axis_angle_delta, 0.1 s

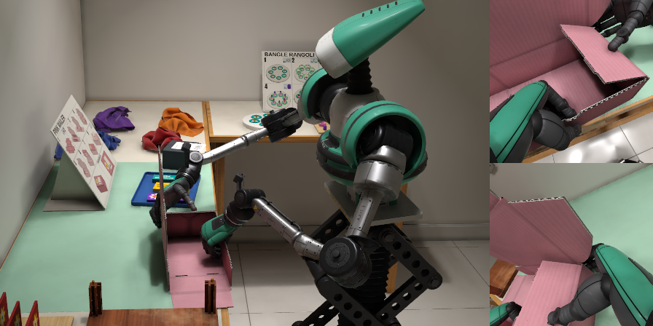R 506 -120 880, -16 92 -35, 97 9 -21, 89, tips 20 -6 125, 21 98 126, 4 98 125, -13 99 122, -28 99 105. L 398 -13 825, -19 -40 -90, -98 9 17, 0, tips 15 -34 123, 20 -46 124, 4 -46 123, -12 -46 120, -28 -49 109. Base. Camera 627 1631 1688, -17 -92 -35, -99 17 3

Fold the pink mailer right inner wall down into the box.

right position: -0.4 0.1 -0.6; rotation: -0.03 -0.98 -0.19 2.5; gripper: 8.5; thumb: -0.9 0.3 0.0; index: 0.0 0.0 0.0; middle: 0.0 -0.1 0.0; ring: 0.0 -0.2 0.0
left position: 0.0 0.0 -0.5; rotation: 0.44 0.79 0.42 0.5; gripper: 0.0; thumb: 0.2 -3.0 -1.4; index: 0.0 1.4 -0.7; middle: 0.1 1.1 -0.7; ring: 0.1 0.2 -0.1; little: 0.0 -0.1 0.0
base: 0.0 0.0 0.0
